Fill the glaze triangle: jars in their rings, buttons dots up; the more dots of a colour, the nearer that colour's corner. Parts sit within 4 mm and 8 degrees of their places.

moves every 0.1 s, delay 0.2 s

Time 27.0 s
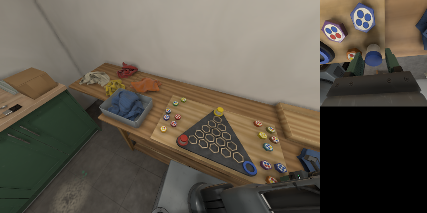C550 R646650260500600500593500463049e582545250

hold
hold
R500500500500500500492
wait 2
R500492500
R499483501
R493470504
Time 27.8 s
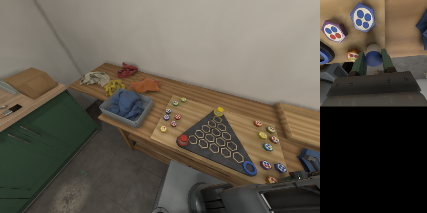C550 R646648260500600500593500463038e581545249

R487461507
R476461512
R467468517
R461479521
R457491523
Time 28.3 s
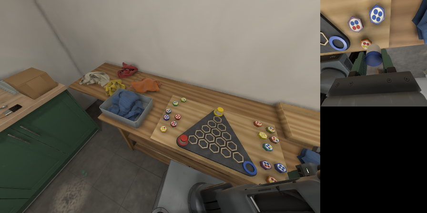C550 R636630266500600500593499463038e564539248

R456506524
R459517522
R469526517
R480530511
R490525505
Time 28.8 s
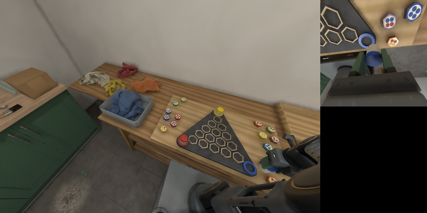C550 R614634277500600500593500463038e551538246

R496516502
R499508500
R500502500
hold
hold
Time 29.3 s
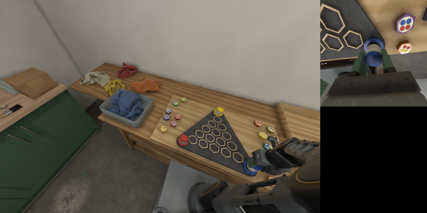C550 R612642279500600500593500463038e555538247

hold
hold
R500500500
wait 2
R500501500
R501503500
R501505500
R500506500
R500506500
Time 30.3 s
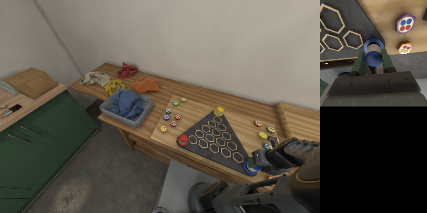C550 R612643279500600500593500463038e556538248

R500505500
R500504500
R500503500
R500501500500500500510
hold
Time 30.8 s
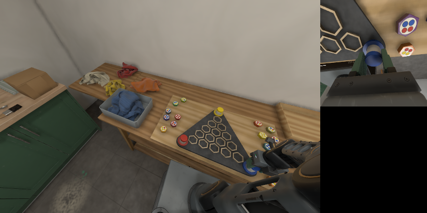C550 R612646279500600500593500463038e558538249

hold
hold
hold
hold
hold
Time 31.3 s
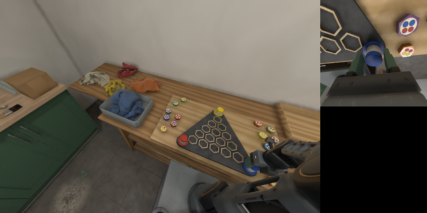C550 R612646279500600500593500463048e558538249

hold
R500492500
R502482501
R514476502
R529477504500499500500
R542491506500498500500
R546508507500498500507
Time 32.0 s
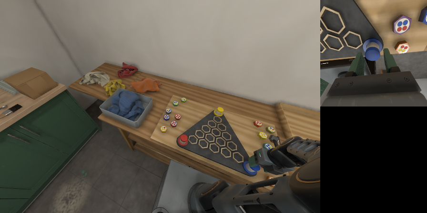C550 R616638279500600500593500463048e557538248

R538523505500498500500
R525532503
R512528502
R504518501
R500508500
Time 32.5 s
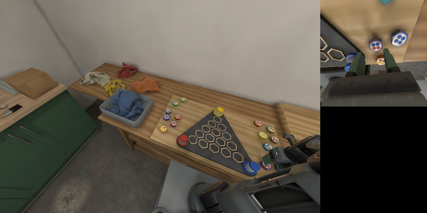C550 R635646282499600500594501466054e576543256

R500503500
hold
R500500500
hold
hold
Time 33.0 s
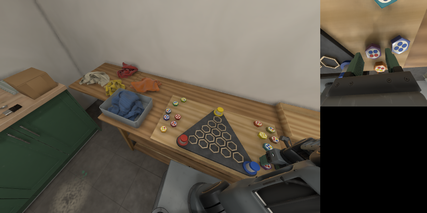C550 R636650282500600500594500466055e577544257

hold
R500505500
R500511499
R500511500
R500508500500500500478
R500505500
R500503500
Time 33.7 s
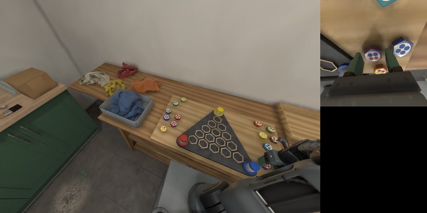C550 R636654282500600500594500466055e580545258

hold
hold
hold
hold
R500500500500500500493
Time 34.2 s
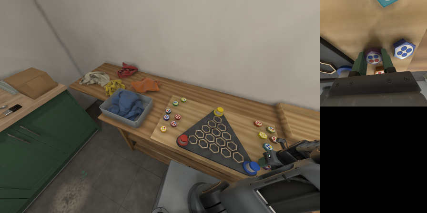C550 R636655282500600500594500466038e580545258

R500500500500500500504
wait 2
R500493500
R498483501
R491471503
R482464506
R471466510500501500500
R462472513500502500500
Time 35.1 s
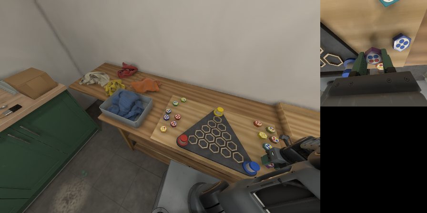C550 R631643283500600500594500466038e571541255

R457479515
R454486516500502501500
R453493517
R452498517500502501500
R452503517500502501500
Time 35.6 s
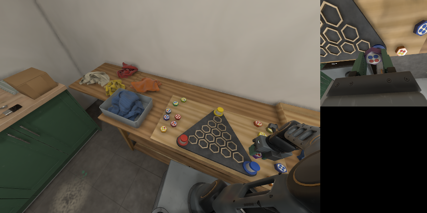C550 R608633292501600500593499463038e552538247

R452507516500502500500
R454513516500502500500
R457519515
R466525512500501501500
R476527509
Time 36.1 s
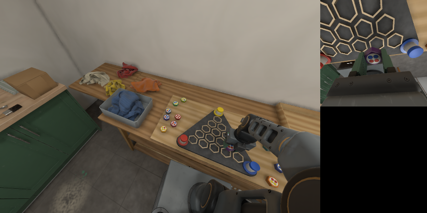C550 R582638301501600499592499460038e548538242

R487522505
R495515502
R499507500
hold
hold
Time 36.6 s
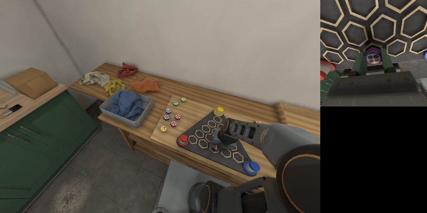C550 R575648303500600500591500459038e551538249

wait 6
R500501500
R499503500
R499504500
R500504500
R500505500
R500505500
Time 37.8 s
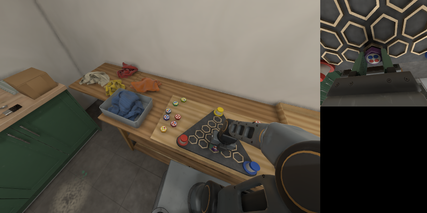C550 R575649303500600499591500459038e552538251

R500504500
hold
R500500500500501500511
hold
hold
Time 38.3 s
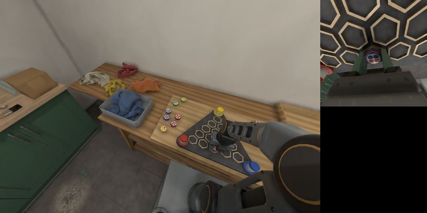C550 R575651303500600500591500459038e553538252

hold
hold
hold
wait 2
R500492500
R498482502
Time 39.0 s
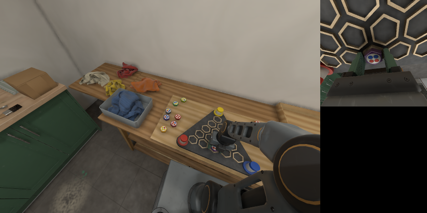C550 R575651303500600499591500459049e553538252

R487474510
R475471519500499500500
R465477527
R459486532500500500507
R457494534
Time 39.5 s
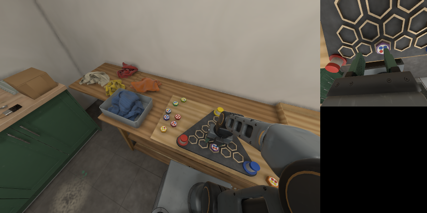C550 R565639311500600500591499459049e549538246

R456499534
R455504533500499501500
R456507533
R456511534
R458515533
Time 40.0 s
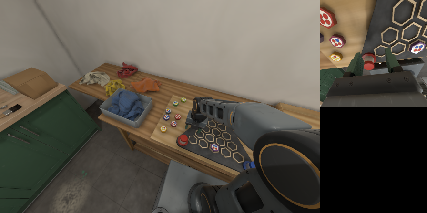C550 R541638329500600499592499460056e548539261

R463519529
R469521523501499500500
R481519514
R491515507
R497508503
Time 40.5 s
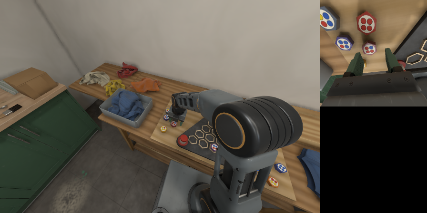C550 R523648343501600499592499461056e541546278

R500503500
hold
hold
hold
hold
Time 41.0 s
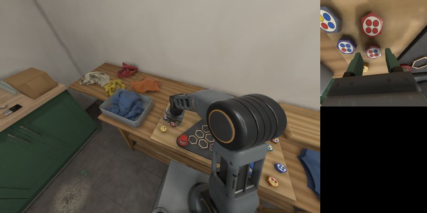C550 R523650344500600500592500461056e540547280

R500500500
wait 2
R500506500
R500511499
R500511499
R500509500500501500476
R501506500
hold
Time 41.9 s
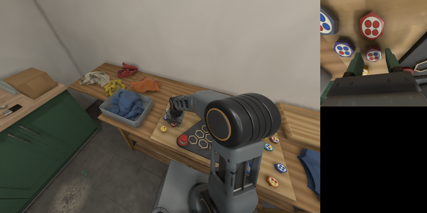C550 R523654343500600500592500461056e539548283

R500500500
hold
hold
hold
hold
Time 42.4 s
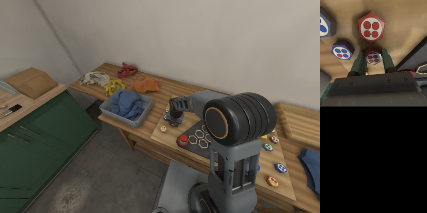C550 R523655344500600500592500460038e539548283

R500500500500500500492
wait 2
R502493498
R506486495
R516481486
R527480477
R534481471
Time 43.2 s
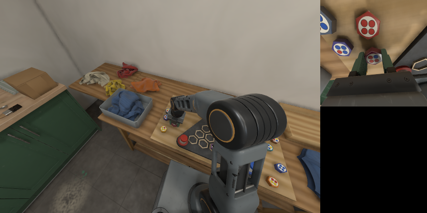C550 R526650340500600500592500460038e541545277

R536485468
R537489467
R538492466499501500500
R539496466
R538500468
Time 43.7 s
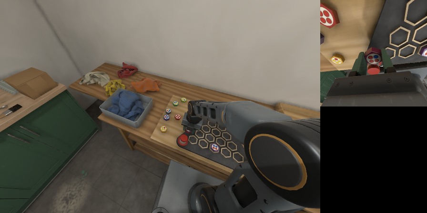C550 R546642323500600500591500460038e549539258

R532507472
R526513477
R515514487
R506512495
R501507499
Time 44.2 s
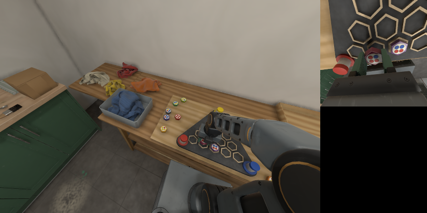C550 R561646310500600500591500459038e550538250

R500502500
hold
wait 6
R500501500
R501503501
R501504501
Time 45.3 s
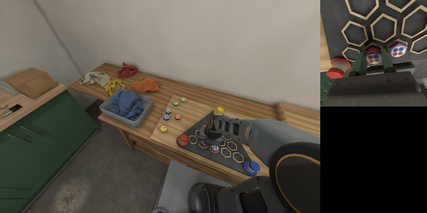C550 R562648309500600500591500459038e550538251

R500504500
R500505499
R500506500
R500504500
hold
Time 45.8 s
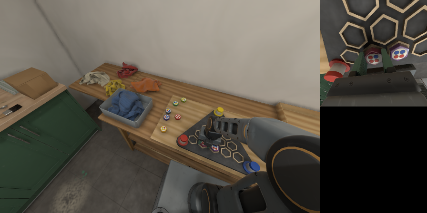C550 R562651309500600499591500459038e551538254

R500500500500500500511
hold
hold
hold
hold
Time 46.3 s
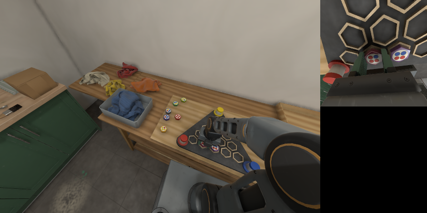C550 R562651309500600499591500459047e551538254

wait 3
R500492500
R497483501
R487475505500501500500
R475471511500502500500
R464476516500502500500
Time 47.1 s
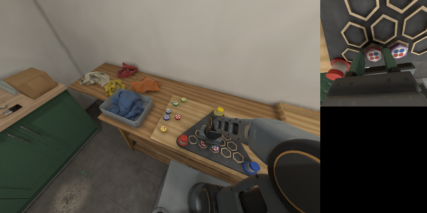C550 R560646310500600500591500459049e550538249

R456485519500502500507
R452494521500503500500
R451499521500503501500
R452504521500503501500
R452507521500503501500
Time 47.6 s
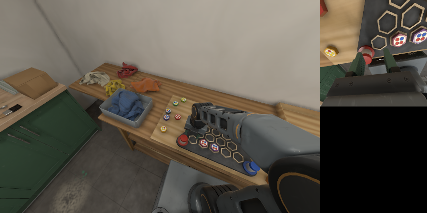C550 R538637320501600500589499455052e548538253

R452511521500502501500
R454515520500502500500
R460520517500502500500
R469522513501502501500
R481519508
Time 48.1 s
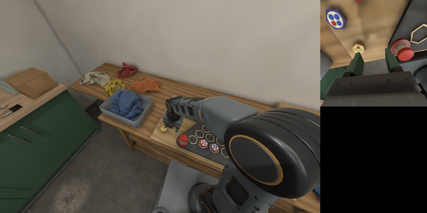C550 R512642331501600499587499451056e538543270

R492514504
R498508502
hold
hold
hold
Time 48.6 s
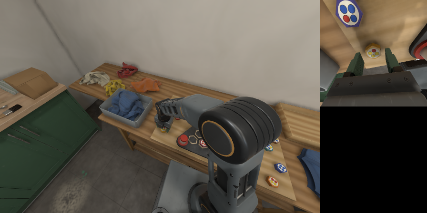C550 R505650334500600500586500450056e534546276

hold
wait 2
R500505500500501500500
R500511499
R500511500
R500508500500500500477
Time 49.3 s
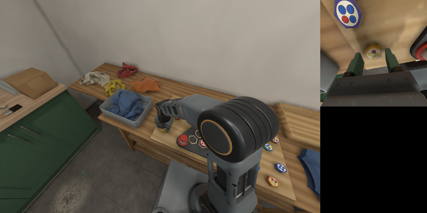C550 R505652334500600500586500449056e533546277

R500505500
R500503500
hold
hold
hold
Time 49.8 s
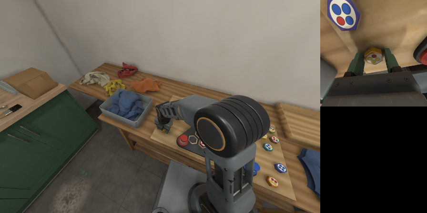C550 R505655334500600500586500449044e533547278

hold
hold
R501500500500500500492
hold
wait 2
R503493500
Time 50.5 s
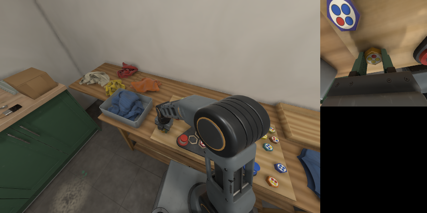C550 R505655334500600500586500449038e533547278

R509487501
R525483502500499500500
R540483504499498500500
R547484505500498500500
R550487505500498499500
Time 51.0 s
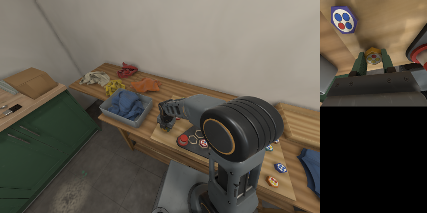C550 R513649335500600500587500450038e539544274

R551490505500498499500
R552492506500498500500
R553493506500498500500
R553494506500498499500
R553496506500498499500
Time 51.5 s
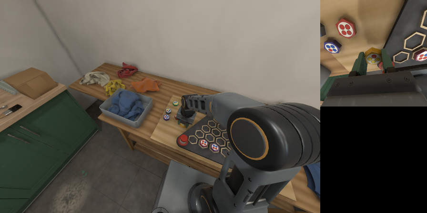C550 R541643338499600500588501453038e548542270

R553498506500498499500
R552501506500497499500
R551503506
R546508505500498500500
R538512504
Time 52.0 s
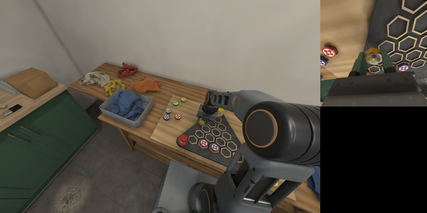C550 R570642340500600500590500457038e557544274

R524513503
R510512502
R502507501
hold
R500500500500499500500
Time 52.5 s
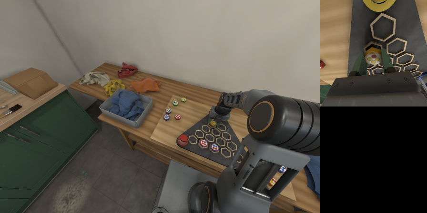C550 R584648342500600500591500458038e562547279

hold
hold
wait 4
R500501500
R500502500
R500504500
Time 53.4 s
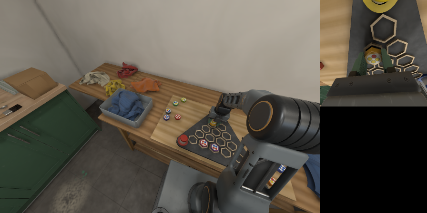C550 R585648342500600500591500459038e562547279

R500505500
R500505500
R500505500
R500504500
R500502500
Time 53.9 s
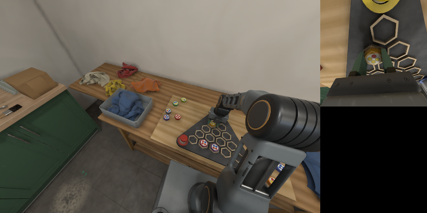C550 R584651342500600500591500459038e562547280

R500500500500500500511
R500500500
hold
hold
hold
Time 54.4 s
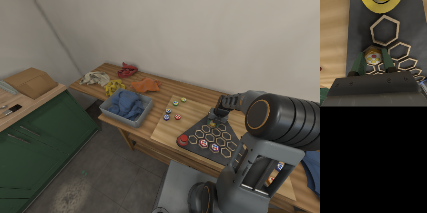C550 R584651342500600500591500459049e562548281

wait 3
R500494500
R497487501500501500500
R486481504500502500500
R474479507500503500500
R463482510500505500500
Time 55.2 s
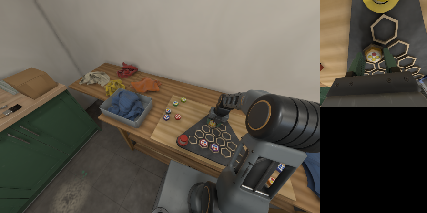C550 R583648342500600500591500458049e560546278

R457486512500506500507
R455491513500506500500
R454493514500506500500
R453497513500506500500
R453501513500506500500
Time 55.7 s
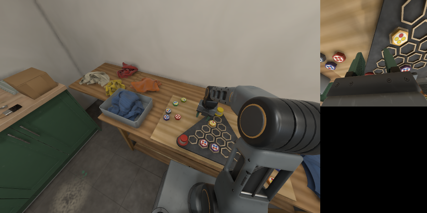C550 R561639349500600500586500450055e552545278

R454506513500506501500
R456511513500506501500
R465517510500504500500
R476521507500503500500
R487519504
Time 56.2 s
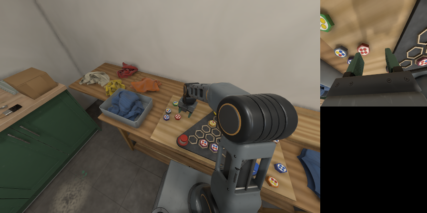C550 R536642356500600499580499440056e544549285

R496514501
R499506500
R500502500
hold
hold
